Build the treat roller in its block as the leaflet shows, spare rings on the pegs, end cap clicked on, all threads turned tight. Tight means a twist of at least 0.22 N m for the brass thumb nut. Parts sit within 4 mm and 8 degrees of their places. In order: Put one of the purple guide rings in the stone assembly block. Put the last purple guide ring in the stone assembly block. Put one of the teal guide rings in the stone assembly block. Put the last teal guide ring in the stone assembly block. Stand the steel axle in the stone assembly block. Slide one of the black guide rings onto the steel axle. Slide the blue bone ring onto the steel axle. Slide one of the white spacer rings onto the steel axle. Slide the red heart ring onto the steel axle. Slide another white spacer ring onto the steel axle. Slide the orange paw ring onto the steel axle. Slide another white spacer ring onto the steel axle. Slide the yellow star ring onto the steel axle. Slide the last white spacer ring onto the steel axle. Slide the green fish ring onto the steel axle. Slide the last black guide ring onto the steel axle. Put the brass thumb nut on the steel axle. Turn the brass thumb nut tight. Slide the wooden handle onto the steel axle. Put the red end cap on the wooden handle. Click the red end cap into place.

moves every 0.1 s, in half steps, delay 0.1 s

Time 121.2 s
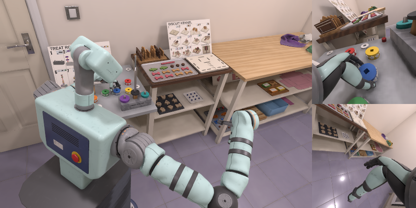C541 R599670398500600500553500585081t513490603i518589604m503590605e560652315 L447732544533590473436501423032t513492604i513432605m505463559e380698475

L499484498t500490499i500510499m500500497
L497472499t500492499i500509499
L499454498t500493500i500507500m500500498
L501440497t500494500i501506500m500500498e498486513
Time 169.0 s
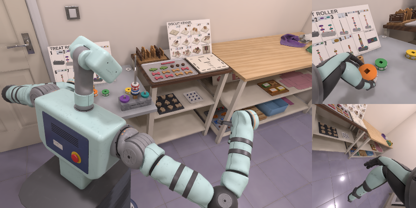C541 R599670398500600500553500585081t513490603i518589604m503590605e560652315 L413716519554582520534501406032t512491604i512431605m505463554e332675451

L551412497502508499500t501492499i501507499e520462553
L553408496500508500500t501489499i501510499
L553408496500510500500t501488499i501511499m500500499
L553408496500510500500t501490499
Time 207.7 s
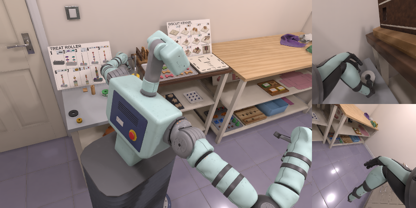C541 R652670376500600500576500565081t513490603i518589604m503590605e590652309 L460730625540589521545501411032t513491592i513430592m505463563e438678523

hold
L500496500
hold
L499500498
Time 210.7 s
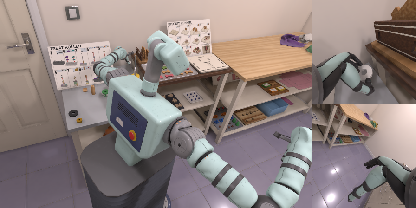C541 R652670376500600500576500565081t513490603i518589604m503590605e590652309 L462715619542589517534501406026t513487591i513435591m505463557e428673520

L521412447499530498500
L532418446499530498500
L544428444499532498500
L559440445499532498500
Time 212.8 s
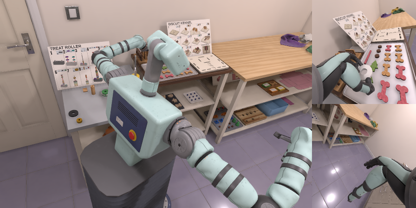C541 R652670376500600500576500565081t513490603i518589604m503590605e590652309 L512684584542589483463500407025t514486590i513434591m505463557e427657524

hold
hold
B496501502
B487504506
B475509511
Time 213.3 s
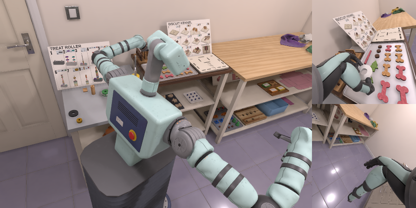C541 R652671377500600500576500565081t513490603i518589604m503590605e590652309 L512684584542589483463500407025t514486590i513434591m505463557e426657523

L488494495 B464513515
B454515519
B447517523
B443519525
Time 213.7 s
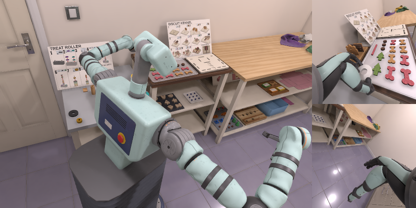C541 R638670378500600500573500568081t513490603i518589604m503590605e579653307 L489684579543589485467500406025t514486590i513434591m505463557e406657514

B441519525
B441519525
B444518524
B449516522
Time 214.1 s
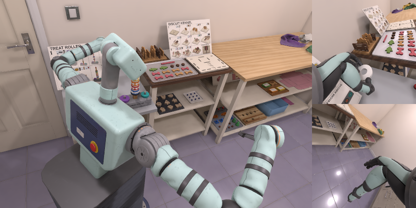C541 R615670378500600500568500574081t513490603i518589604m503590605e561652304 L450684567544589489474500403025t514486590i513434591m505463557e373657497

B457514519
B467511515
B479507509
B490503504
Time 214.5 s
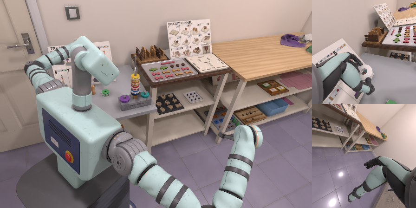C541 R596670377500600500563500577081t513490603i518589604m503590605e549652300 L421684556545589491480501402025t514486590i513434591m505463557e349658482

hold
hold
hold
hold
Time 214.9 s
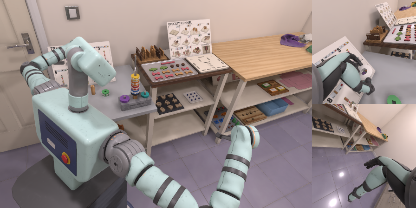C541 R596671378500600500563500578081t513490603i518589604m503590605e547652300 L419684555545589491481500402025t514486590i513434591m505463557e346658480

hold
hold
hold
hold
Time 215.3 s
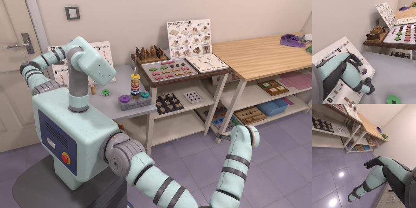C541 R595670377500600500563500578081t513490603i518589604m503590605e547652299 L418684555545589492481501402025t514486590i513434591m505463556e346657480

hold
L515484490500508500500
L534470479500516500500
L553458468500524500500
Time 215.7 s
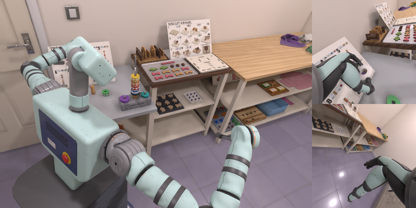C541 R595670378500600500563500578081t513490603i518589604m503590605e547652299 L420683554545589490478500402025t514486590i513434591m505463556e347657481

L567448461500530500500
L575442459500534500500
L577442458500536500500
L576440456499536498500
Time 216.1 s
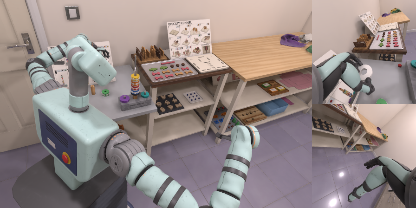C541 R595670378500600500563500578081t513490603i518589604m503590605e547652299 L434673547541589481458500409025t514486590i513434591m505463556e353654486

L574440457499534498500
L575440459501534497500
L577442458501534497500
L576442456500534500500
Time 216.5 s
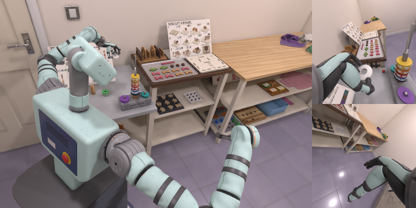C541 R595670378500600500563500578081t513490603i518589604m503590605e547652299 L451661538535589471436500423025t514486590i513434591m505463556e366652494

L576440456500536500500
L575442459499534498500
L569446460499530498500
L555456467501526497500
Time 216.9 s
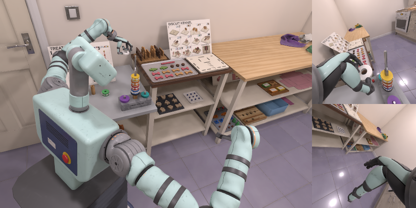C541 R595670378500600500563500578081t513490603i518589604m503590605e547652299 L469649529526589462418500443025t514486590i513434591m505463556e384648500

L539466476501518497500
L518482488500508500500
L503492496500502500500
hold
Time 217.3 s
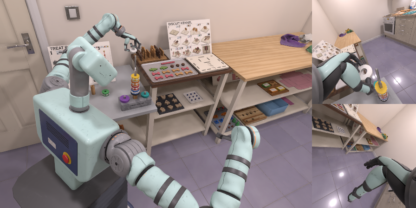C541 R595671377500600500563500578081t513490603i518589604m503590605e547652299 L478642523520589459411500455025t514486590i513434591m505463556e395644502

L496498500
hold
hold
hold
L495498498
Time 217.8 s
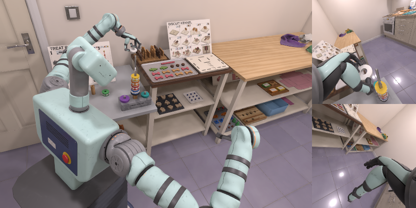C541 R595671377500600500563500578081t513490603i518589604m503590605e547652299 L478642524520589459410500455025t514486590i513434591m505463556e395644502

hold
hold
hold
L504498486
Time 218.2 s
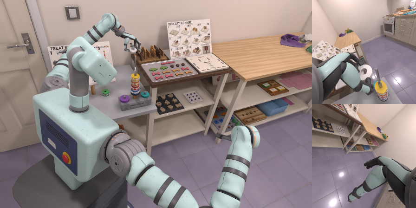C541 R595670377500600500563500578081t513490603i518589604m503590605e547652299 L478642523521589459410500455025t514486590i513434591m505463556e395644501

L509500475497500499500
L513502470e509514500
L513500470
L510500476499500498500
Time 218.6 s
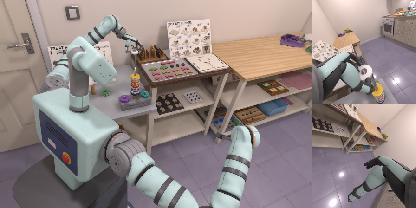C541 R595670377500600500563500578081t513490603i518589604m503590605e547652299 L481643518521589458411500455025t514486590i513434591m505463556e395645501

L505500484
L501506493
L497514499
L496522500
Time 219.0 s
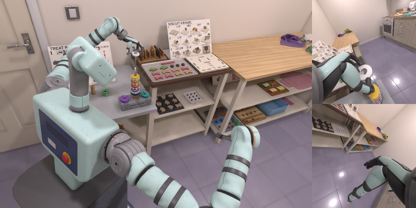C541 R595671377500600500563500578081t513490603i518589604m503590605e547652299 L482644516521588458411500455025t514486590i513434591m505463556e395647501

L497530499
L497544499
L497556499
L497564499
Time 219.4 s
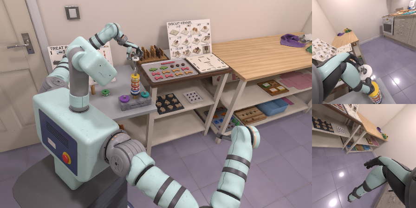C541 R595671377500600500563500578081t513490603i518589604m503590605e547652299 L482653516521588458410500455025t514486590i513434591m505463556e393652501

L497564499
L497554499
L497542499
L496532497
